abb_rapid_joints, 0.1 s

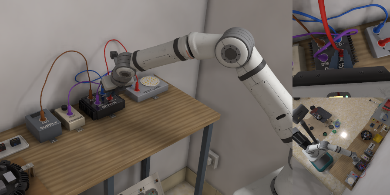R joints -33 38 80 -34 37 59, 710 333 71, 58 -2 -82, -5 -100 -1, 11. Torso joints 386. Camera -402 916 850, 70 -47 -54, -54 -84 4
MoveAbsJ [-33.0,38.5,79.9,-34.1,36.7,59.3], vmax, fine, tool0;
g_MoveTo 10.8;
Set_torso [385.7];

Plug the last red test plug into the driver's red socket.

MoveAbsJ [-32.9,40.0,80.4,-35.5,35.3,61.0], vmax, fine, tool0;
g_MoveTo 0.0;
